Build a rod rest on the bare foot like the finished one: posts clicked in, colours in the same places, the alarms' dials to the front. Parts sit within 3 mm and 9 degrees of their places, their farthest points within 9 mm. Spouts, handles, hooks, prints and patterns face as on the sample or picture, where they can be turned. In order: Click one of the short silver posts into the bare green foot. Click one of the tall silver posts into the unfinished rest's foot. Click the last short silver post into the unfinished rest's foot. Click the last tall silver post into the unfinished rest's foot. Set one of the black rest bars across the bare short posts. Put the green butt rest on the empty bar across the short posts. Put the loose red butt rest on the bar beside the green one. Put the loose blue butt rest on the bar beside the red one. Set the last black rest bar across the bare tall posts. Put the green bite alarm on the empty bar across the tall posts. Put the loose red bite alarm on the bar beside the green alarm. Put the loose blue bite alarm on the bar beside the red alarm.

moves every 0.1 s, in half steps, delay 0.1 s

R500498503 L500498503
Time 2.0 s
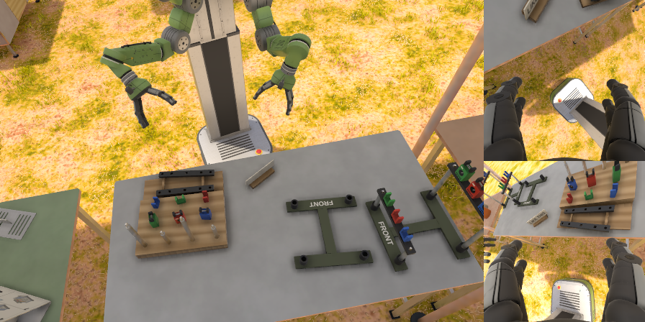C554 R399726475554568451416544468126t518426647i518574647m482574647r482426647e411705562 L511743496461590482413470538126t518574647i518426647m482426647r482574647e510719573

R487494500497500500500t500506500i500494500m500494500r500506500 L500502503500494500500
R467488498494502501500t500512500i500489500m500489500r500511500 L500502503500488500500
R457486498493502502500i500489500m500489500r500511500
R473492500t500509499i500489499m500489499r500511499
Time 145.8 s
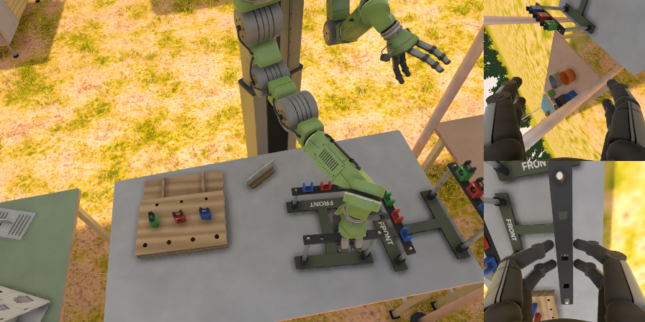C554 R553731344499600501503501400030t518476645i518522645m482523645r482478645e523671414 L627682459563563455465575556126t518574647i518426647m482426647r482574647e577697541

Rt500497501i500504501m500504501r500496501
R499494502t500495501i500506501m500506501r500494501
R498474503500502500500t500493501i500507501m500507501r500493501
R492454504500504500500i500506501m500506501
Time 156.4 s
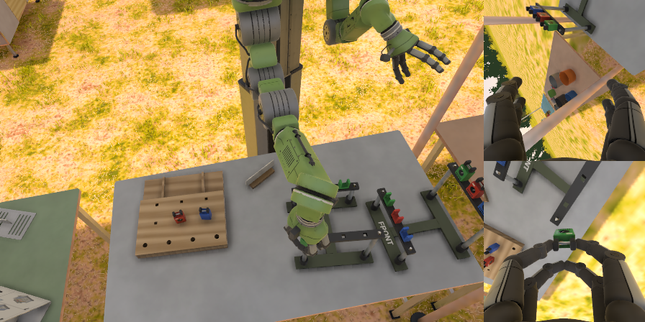C554 R524706332499600500568501426028t518478646i518523646m482505641r482494641e511659407 L627682459563563455465575556126t518574647i518426647m482426647r482574647e577696542

R598490519501436498500i503465483
R602494521501436498500i503465483
R605496523500440500500i503465483
R606502525500446500500i503465483
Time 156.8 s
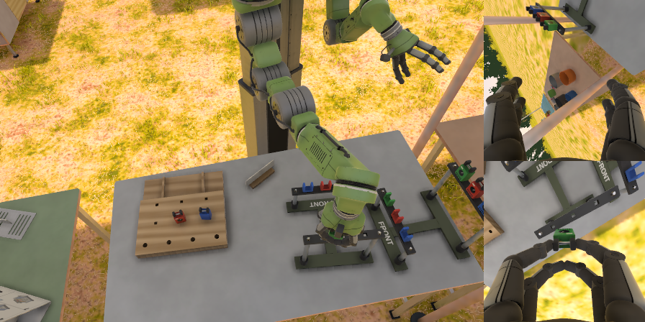C554 R545704335500600500594500465028t518478646i518523646m482505641r482494641e521658406 L627682459563563455465575556126t518574647i518426647m482426647r482574647e577696542

R601506525500452500500i503465483
R580512523500464497500i503465483
R555514516500476497500i503465483
R526510509498488499500i503465483
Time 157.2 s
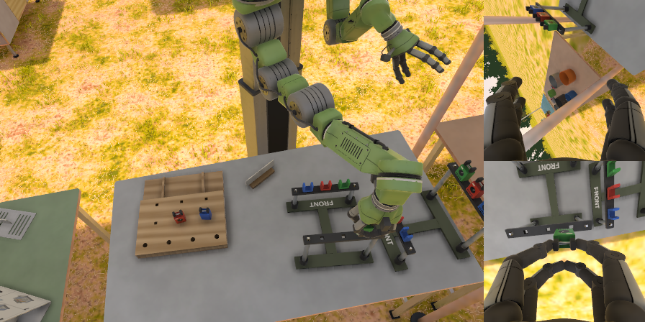C554 R566706339500600500600500499028t518478646i518523646m482505641r482494641e531658407 L627682459563563455465575556126t518574647i518426647m482426647r482574647e577696542

Ri503465483e510530493
Ri503465483e504526491
R496498502501500498500i503465483
Ri503465483
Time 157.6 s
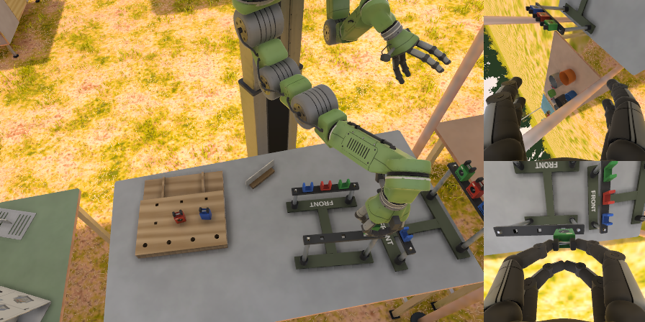C554 R569707340500600500600500504028t518478646i518523646m482505641r482494641e533660407 L627682459563563455465575556126t518574647i518426647m482426647r482574647e577696542

Ri503465483
Ri503465483
Ri503465483
Ri503465483
R498498503i503465483
Ri503465483
R498498503i503465483
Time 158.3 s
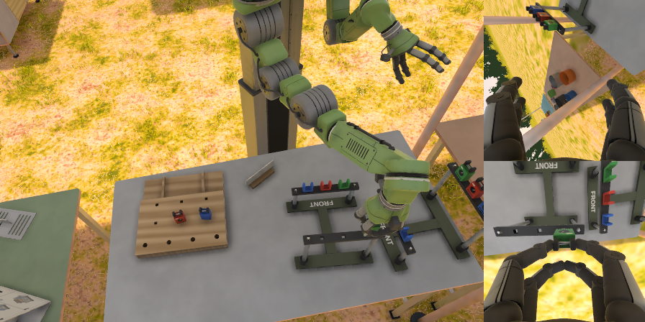C554 R569707340501600500600499505028t518478646i518523646m482505641r482494641e533660407 L627682459563563455465575556126t518574647i518426647m482426647r482574647e577696542

Ri503465483
Ri503465483
Ri503465483
Ri503465483
Ri503465483
Ri503465483
R498498503499500502500i503465483
Ri503465483
R496502502500502500500i503465483
R495508504501504498500i503465483
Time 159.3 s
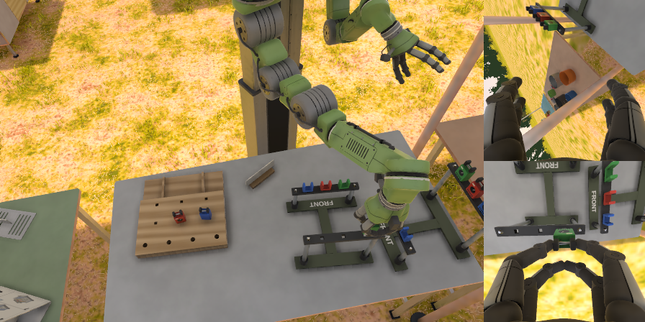C554 R569707340500600500600500505028t518478646i518523646m482505641r482494641e533660407 L627682459563563455465575556126t518574647i518426647m482426647r482574647e577696542

R495510504i503465483
R498512503i503465483
R499514502i503465483
R499514502i503465483
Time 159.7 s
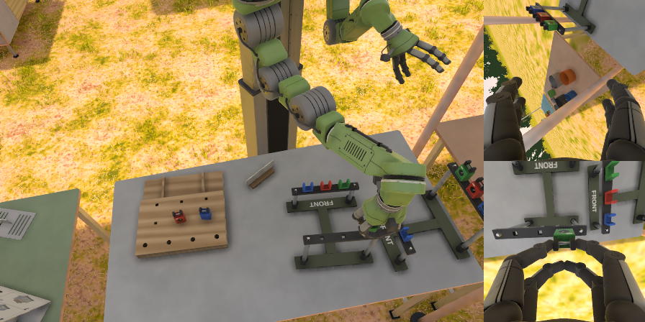C554 R568710340501600501600499503028t518478646i518523646m482505641r482494641e532662407 L627682459563563455465575556126t518574647i518426647m482426647r482574647e577696542

Ri503465483
Ri503465483
Ri503465483
Ri503465484
R499510502i503465484 Le497490508
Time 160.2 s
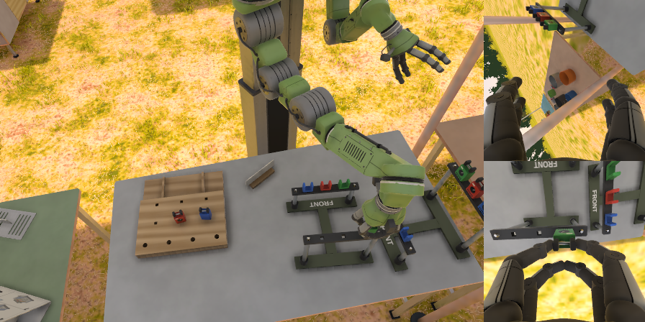C554 R568711340501600501600499503028t518478646i518523646m482505641r482494641e532662407 L627682459563563455465575556126t518574647i518426647m482426647r482574647e577696542

R499524502i503465483
R499536504i503465484
R496546505503500502500i503465484
R498542503i503465484
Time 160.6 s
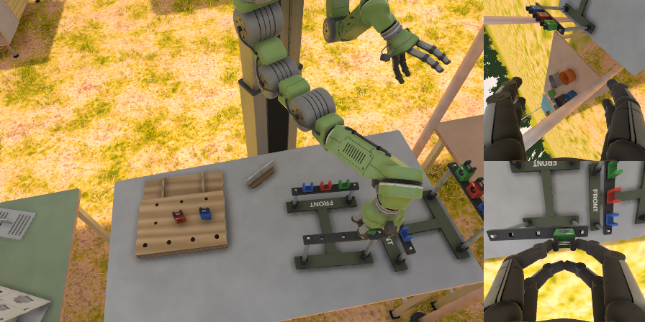C554 R568714340501600500600499503028t518478646i518523646m482505641r482494641e532664407 L627682459563563455465575556126t518574647i518426647m482426647r482574647e577695543

R499530502i503465484
hold
hold
hold
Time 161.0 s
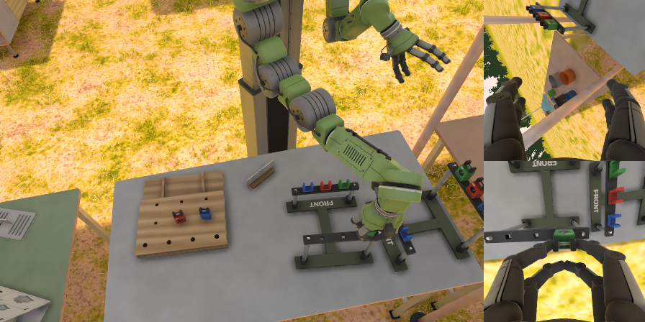C554 R568716340500600501600500503028t518479646i518522645m482505641r482494641e532664406 L627682459563563455465575555126t518574647i518426647m482426647r482574647e577695543

R496514502t500514495i500480493m500492496r500508496
R498504503499500502500t500501500i500498500m500499500r500501500
R498502503497500500500t500499500i500500501m500501500r500499500
R498500503t500498500i500501500m500501500r500499500
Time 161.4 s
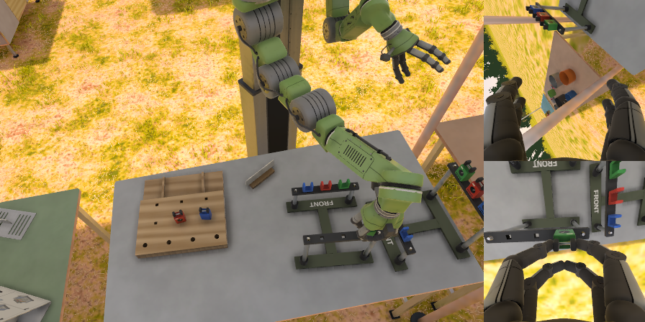C554 R568716340500600502600500503030t518478646i518524646m482505641r482494641e532664407 L627682459563563455465575556126t518574647i518426647m482426647r482574647e577695543

R498496503t500498500i500501500m500502500r500498500
R496492505498500499500t500498500i500501500m500502500r500498500
Rt500495500i500505500m500512503r500488503
Ri500506500m500517504r500484504
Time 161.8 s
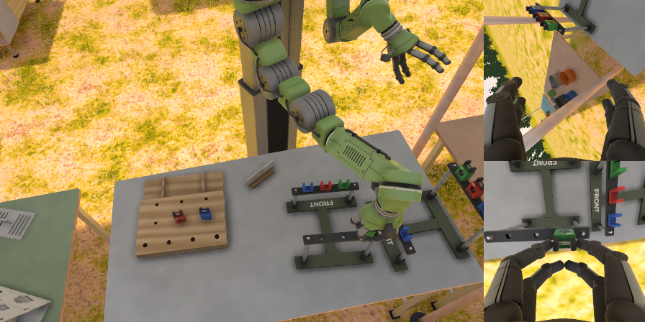C554 R568716340500600501600500503035t518475646i518526646m482508641r482491641e532664408 L627682459563563455465575556126t518574647i518426647m482426647r482574647e577695543

Rt500498500i500506500m500517504r500484504
Ri500501500
R500494500i500498500m500507501r500494501
R499472502i500497500m500504501
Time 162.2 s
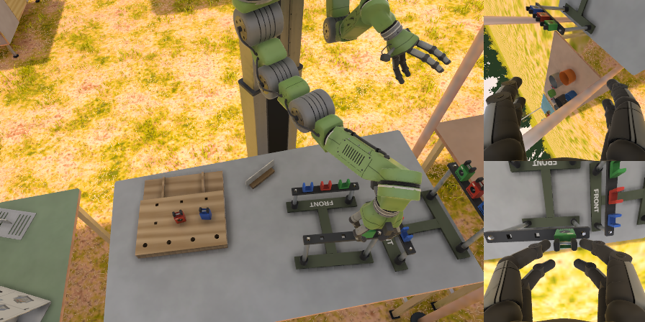C554 R568715340500600501600499503044t518472646i518531646m482524646r482475646e532665408 L627682459563563455465575556126t518574647i518426647m482426647r482574647e577695543

R498450503500502500500r500498501
R485452504500508500500
R467466500502518501500
R436492499503534500500
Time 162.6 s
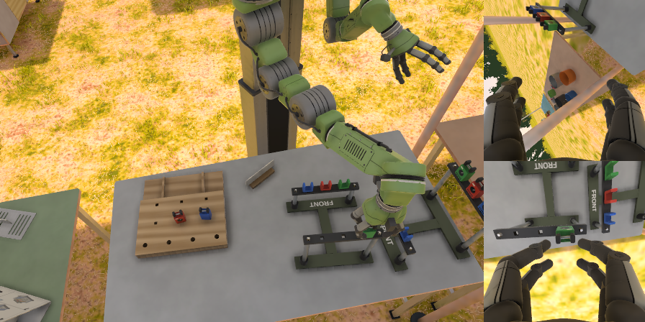C554 R567708340501600500600499501041t518472646i518529646m482528646r482472647e531660407 L627682459563563455465575556126t518574647i518426647m482426647r482574647e577695543

R408512499504548498500
R396526502506558499500
R398528506506564499500
R407530508506566499500
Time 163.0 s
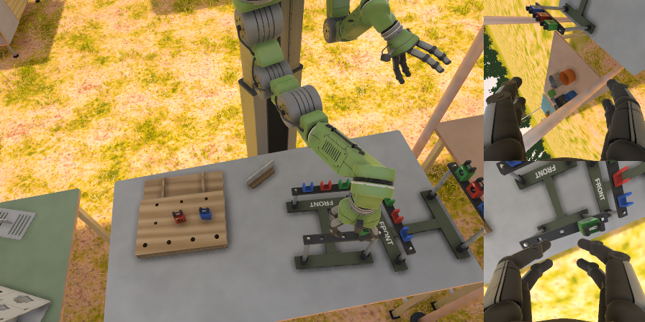C554 R550709340502600503595499469041t518472646i518529646m482528646r482472647e522661409 L627682459563563455465575556126t518574647i518426647m482426647r482574647e577695543

R413528510504566498500e452522517
R419526512504566498500e457524518
R423526513504566498500
R425526514502566497500
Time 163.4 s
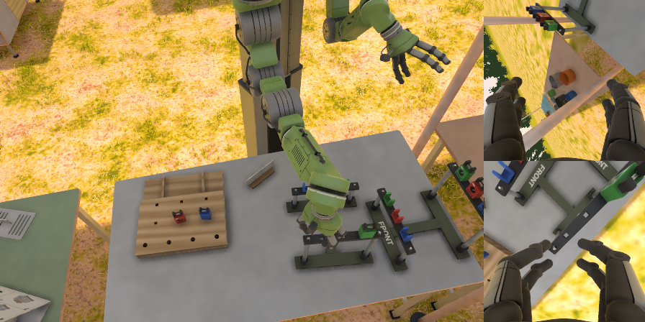C554 R532715342505600504569499428041t518472646i518529646m482528646r482472647e512666413 L627682459563563455465575556126t518574647i518426647m482426647r482574647e577695543

R426526515502566497500
R429524515502566497500
R431524516501566496500
R432524517501566496500
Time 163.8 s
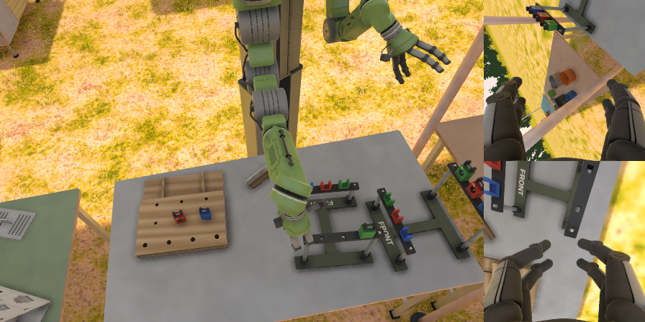C554 R516721344510599503527500404041t518472646i518529646m482528646r482472647e504669419 L627682459563563455465575556126t518574647i518426647m482426647r482574647e577695543

R434522518499566494500
R437520518499564494500
R437520518499564494500
R438520519498566496500e479520534
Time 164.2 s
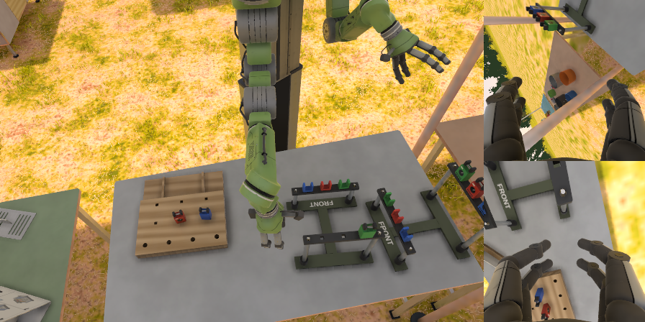C554 R502726347514599497479500402041t518472646i518529646m482528646r482472647e497672426 L627682459563563455465575556126t518574647i518426647m482426647r482574647e577695543

R437522521498566496500
R438522523497566498500
R438518523495566496500
R438520523495564496500
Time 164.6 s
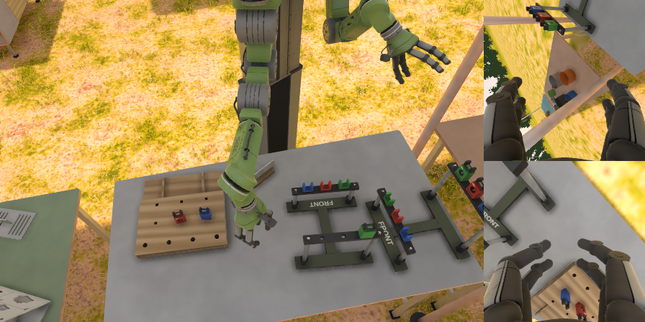C554 R489731351514598488436500424041t518472646i518529646m482528646r482472647e493676434 L627682459563563455465575556126t518574647i518426647m482426647r482574647e577695542

R438520523495566496500
R439520524494566498500
R439518524494566501500
R440520527494564501500
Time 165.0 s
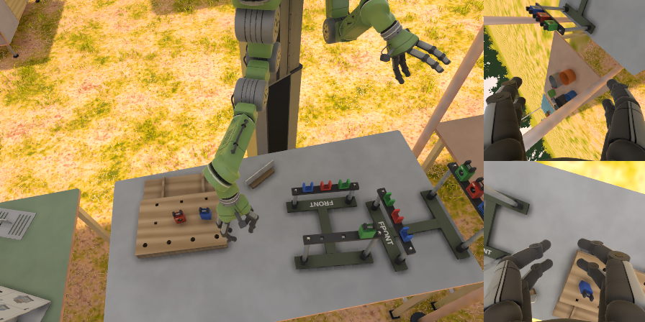C554 R476735355509597479407500463041t518472646i518529646m482528646r482472647e492678442 L626682459563563455465575556126t518574647i518426647m482426647r482574647e577695542

R440518527493566500500
R438520529494566501500
R436520529494566501500
R434520531493566502500
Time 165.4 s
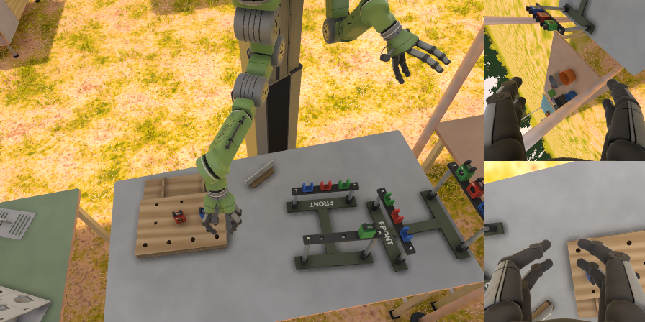C554 R462740360497596474401500510041t518472646i518529646m482528646r482472647e492680449 L627682459563563455465575556126t518574647i518426647m482426647r482574647e577695542

R432518531495566504500
R431520536495564504500
R428520539494564505500
R423522543495566506500
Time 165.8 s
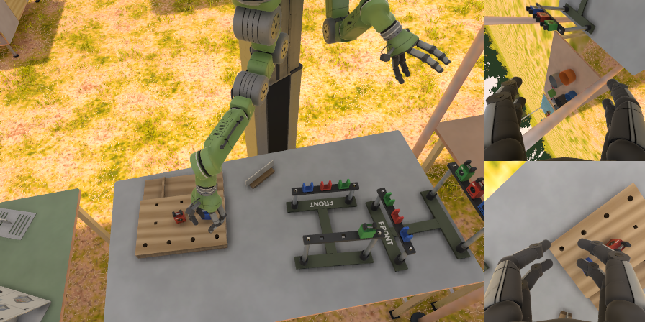C554 R447744367483595474417500555041t518472646i518529646m482528646r482472647e491681452 L626682459563563455465575556126t518574647i518426647m482426647r482574647e577695542

R419520545496566505500
R416522552498564506500
R418522553498560506500
R435522547498544506500
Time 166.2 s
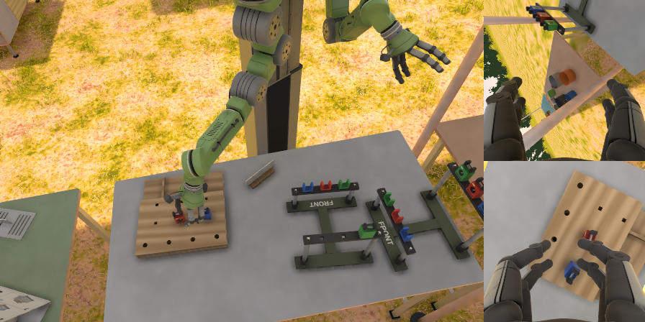C554 R430749377470594483451500587041t518472646i518529646m482528646r482472647e489683453 L626682459563563455465575556126t518574647i518426647m482426647r482574647e577695542

R455518534499528504500
R477510520500514503500
R491502508502506501500
R499502504502502501500
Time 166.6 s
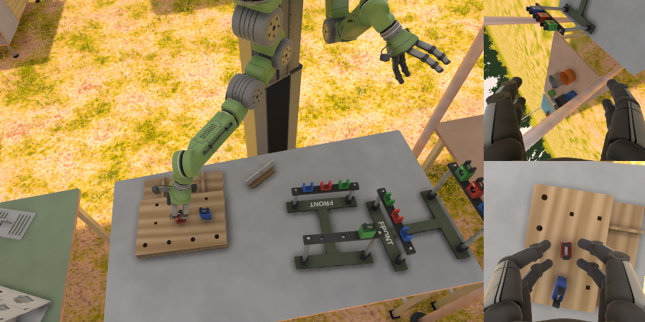C554 R419753384464593490474500596041t518472646i518529646m482528646r482472647e487684452 L626682459563563455465575556126t518574647i518426647m482426647r482574647e577695542

hold
hold
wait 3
R503498500
hold
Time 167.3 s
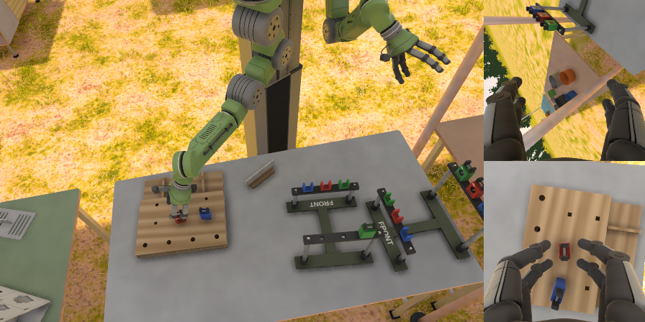C554 R419753384464593491475500597041t518472646i518529646m482528646r482472647e487684452 L626682459563563455465575556126t518574647i518426647m482426647r482574647e577695542

hold
hold
R499522502 Le498490509
R499546502
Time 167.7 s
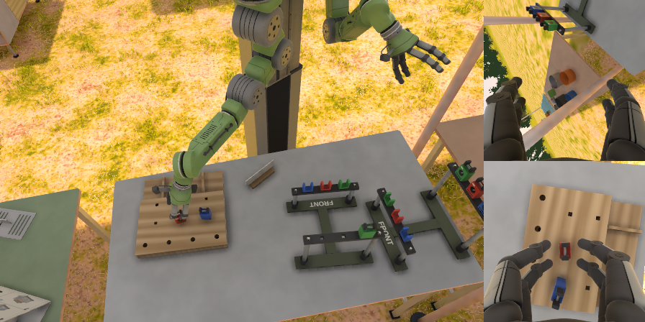C554 R419753384464593491474500597041t518472646i518529646m482528646r482472647e487684452 L626682459563563455465575556126t518574647i518426647m482426647r482574647e577695542

R499558502498500499500
R500556503
R500544503
R502528501499498502500
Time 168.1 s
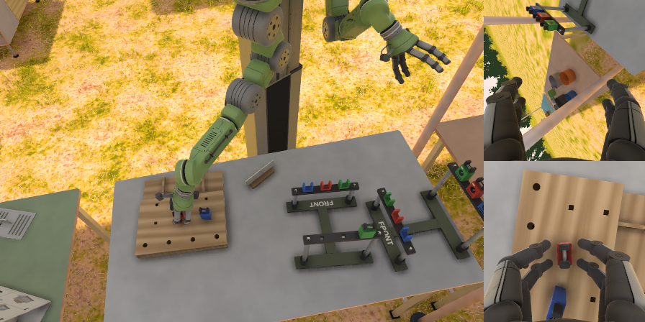C554 R419765384464593491475500597041t518472646i518529646m482528646r482472647e486688450 L626682459563563455465575556126t518574647i518426647m482426647r482574647e577694543

R502512501
hold
hold
R502500501t501505500i500495500m500495500r500506500
R502502501t501510500i500489500m500489500r500512500
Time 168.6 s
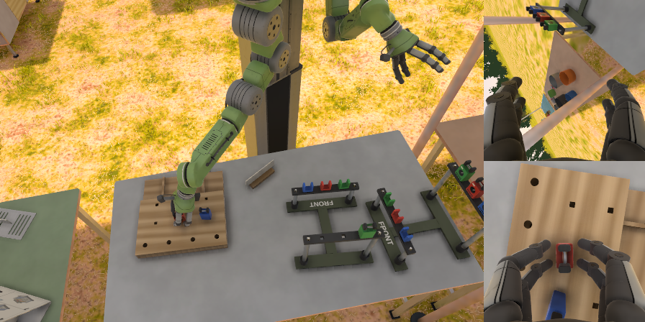C554 R419768384464593490474500596041t518472646i518529646m482528646r482472647e486689450 L626682459563563455465575556126t518574647i518426647m482426647r482574647e577694543

Rt500511500i500488500m500488500r500512500
R500500503t500507500i500490500m500493500r500506500
Rt500504500i500499500m500499500
Rt500504498i500493497m500492497r500509497
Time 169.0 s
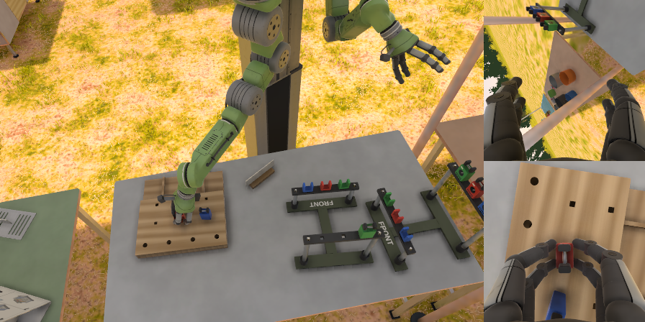C554 R419768384464593490474500596022t518481647i518520647m482520647r482481647e486689450 L626682459563563455465575556126t518574647i518426647m482426647r482574647e577694543

Rt500513494i500480491m500479491r500522490
Rt500521490i500469484m500468484r500533483
Rt500522490i500467484m500467483r500534482
Rt500522490i500468484
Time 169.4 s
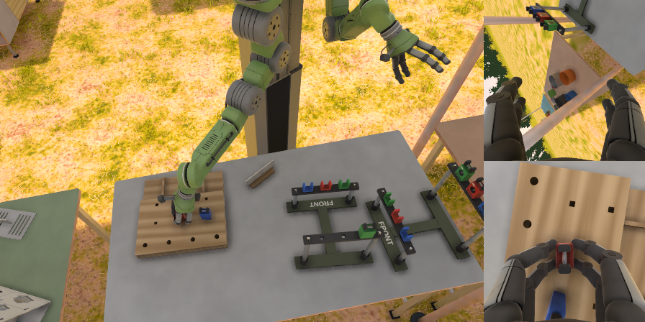C554 R419769384464593490474500597019t519483646i518518646m482518646r482483646e486689450 L626682459563563455465575556126t518574647i518426647m482426647r482574647e577694543

R502494501
R502470501
R503444500
R512428491500492500500
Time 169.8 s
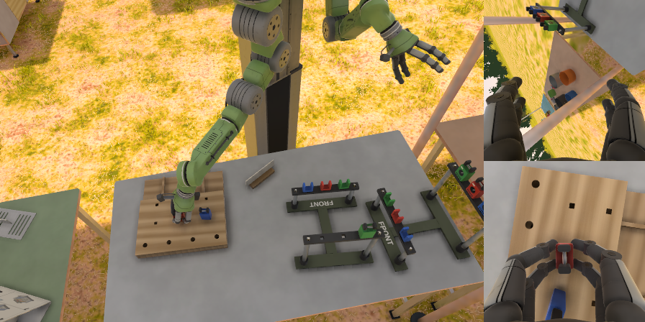C554 R419765384464593490474500596019t519483646i518518646m482518646r482483646e486689451 L626682459563563455465575556126t518574647i518426647m482426647r482574647e577694543

R523426480500482500500e510494507 Le500498500
R540428463501470498500
R557434448501460498500
R569438441501452498500
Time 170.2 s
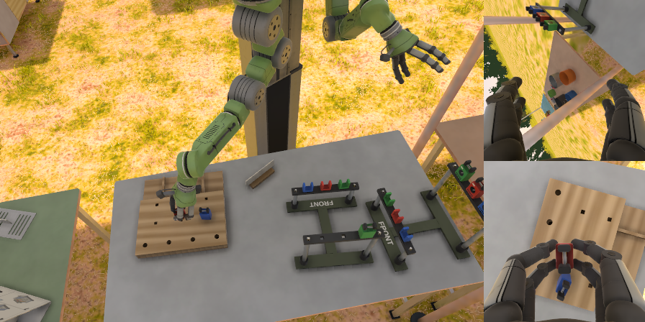C554 R425750378466593484459500591019t519483646i518518646m482518646r482483646e488686452 L626682459563563455465575556126t518574647i518426647m482426647r482574647e577694544

R575444443502448497500
R580448447502444497500
R583448452502440497500
R587452457504436495500
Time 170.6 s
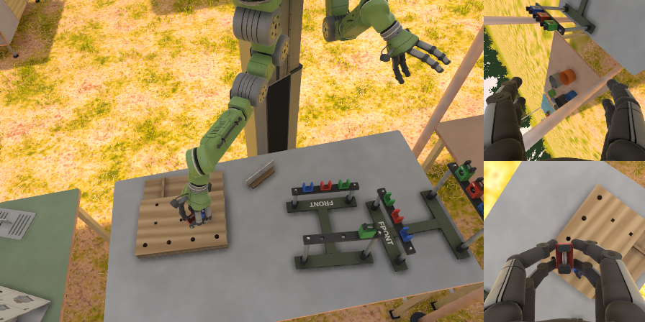C554 R439740367474593476431499573019t519483646i518518646m482518646r482483646e490682451 L626682459563563455465575556126t518574647i518426647m482426647r482574647e577694544

R586454462504436495500
R585456466502434497500
R584458471501434498500
R585460473501434498500
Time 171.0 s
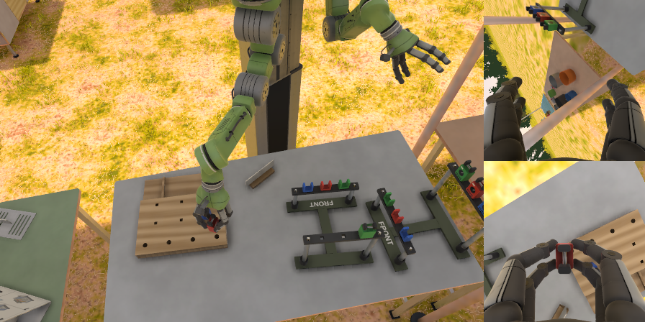C554 R459729358490594469404499529019t519483646i518518646m482518646r482483646e492680449 L626682459563563455465575556126t518574647i518426647m482426647r482574647e577694544

R587462477501436498500
R586466482501436498500
R588466483501436498500
R589468484500436497500
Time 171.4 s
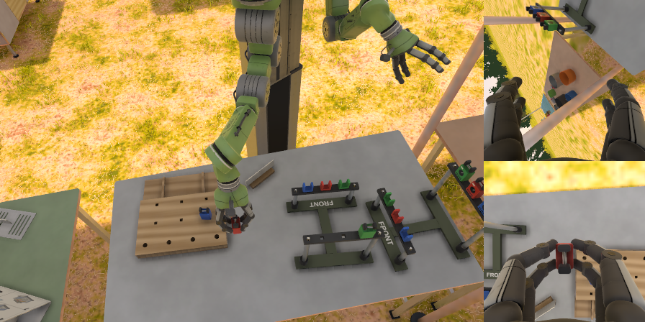C554 R478722353505595469402499482019t519483646i518518646m482518646r482483646e493679446 L627682459563563455465575556126t518574647i518426647m482426647r482574647e577694544

R590470487498434499500
R591472488498434499500
R593474489498436496500
R597478490498436496500
